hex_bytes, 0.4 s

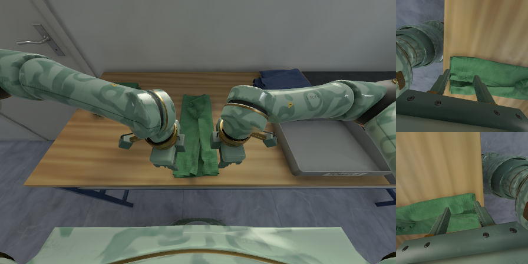R 70 380 179, -8 100 5, 4 6 -100, 56. L -67 379 170, 9 99 5, 8 -6 100, 54. Base. Head 0 55. Camera 470, 0 82 57, 100 0 0

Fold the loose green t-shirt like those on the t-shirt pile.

7B98B48318157ED86B7E87CC7848358057F3720818800800800800800
